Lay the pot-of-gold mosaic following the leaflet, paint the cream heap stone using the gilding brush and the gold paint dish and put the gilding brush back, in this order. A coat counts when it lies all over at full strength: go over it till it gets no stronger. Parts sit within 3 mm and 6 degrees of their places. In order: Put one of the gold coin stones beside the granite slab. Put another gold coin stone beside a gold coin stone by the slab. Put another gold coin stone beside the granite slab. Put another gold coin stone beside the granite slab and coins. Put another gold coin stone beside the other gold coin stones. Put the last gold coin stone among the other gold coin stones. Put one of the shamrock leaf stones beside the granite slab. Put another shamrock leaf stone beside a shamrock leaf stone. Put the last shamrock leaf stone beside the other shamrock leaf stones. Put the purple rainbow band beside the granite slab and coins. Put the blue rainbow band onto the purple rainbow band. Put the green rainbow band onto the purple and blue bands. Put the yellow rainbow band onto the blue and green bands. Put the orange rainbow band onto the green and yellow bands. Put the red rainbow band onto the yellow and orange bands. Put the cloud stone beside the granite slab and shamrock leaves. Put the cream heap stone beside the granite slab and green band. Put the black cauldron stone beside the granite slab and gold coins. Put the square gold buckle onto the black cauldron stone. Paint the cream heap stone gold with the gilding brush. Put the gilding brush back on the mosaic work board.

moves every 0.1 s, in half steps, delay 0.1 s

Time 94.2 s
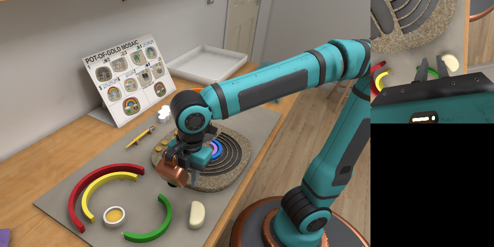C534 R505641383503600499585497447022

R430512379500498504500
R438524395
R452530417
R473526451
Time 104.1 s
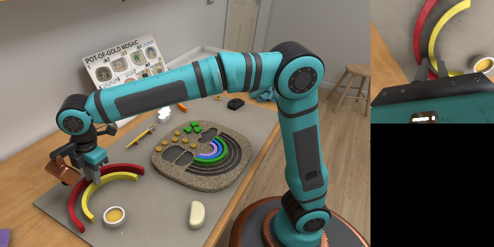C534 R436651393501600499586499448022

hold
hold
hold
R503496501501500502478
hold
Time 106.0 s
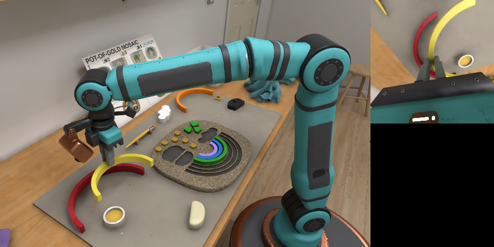C534 R449634397500600499571500430013

R541492511500558500500
R547492514500558500500
R556494517500558500500
R561494516502558501500
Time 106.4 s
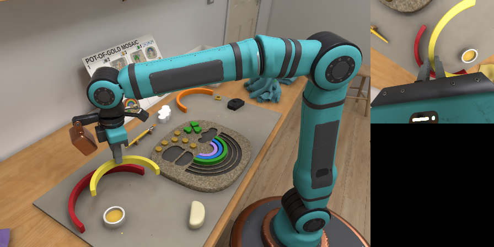C534 R455633399500600500542500409013

R569496517503558499500
R570494518503558499500
R569496519500558500500
R568496519500558500500
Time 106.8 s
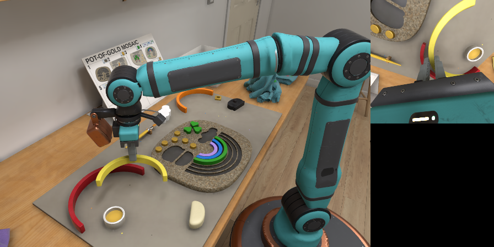C534 R466633402500600501508501400013

R569496519500558500500
R569494518500556500500
R570496520502556500500
R570494521502558500500
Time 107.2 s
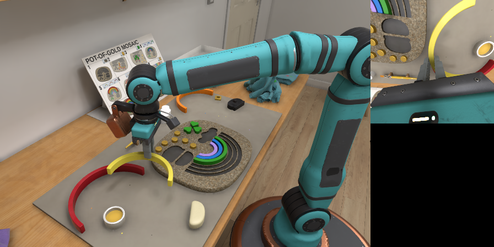C534 R478633405500600501474501404013

R569496520502558499500
R569496519500558500500
R569496520500558500500
R570496519499558498500
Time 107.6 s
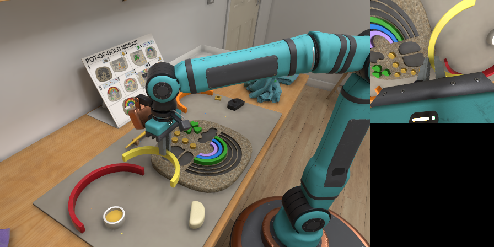C534 R490633409501600502442502419013

R570496518500558497500
R569496518501558499500
R569496519501558499500
R570496520500558500500
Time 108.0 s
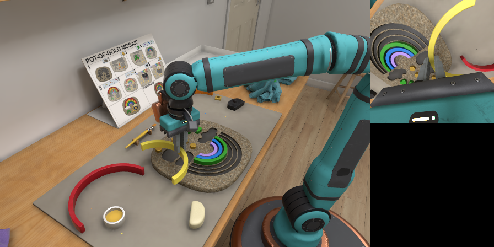C534 R501633412502600501417503444013

R570496519500558500500
R569496519500558500500
R568496518501558498500
R568496518501558498500
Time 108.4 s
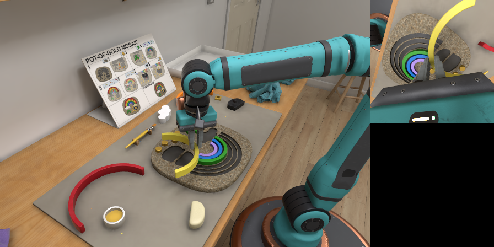C534 R513633416502600501403503476013

R570496518500558498500
R569496517500558500500
R566498517500558500500
R559498516500556498500
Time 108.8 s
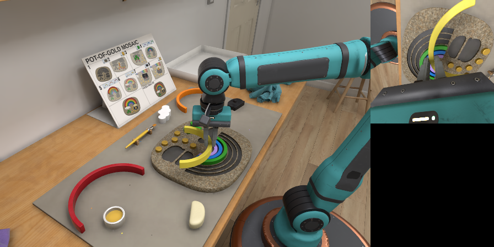C534 R525633419503600499401503512013

R549500512502556498500
R539502509501556498500
R543518508502546499500
R551534512500534500500
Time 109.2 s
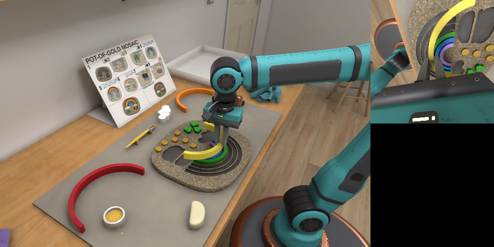C534 R533633421504600498411504544013

R547552511500518500500
R533556508
R514540503
hold
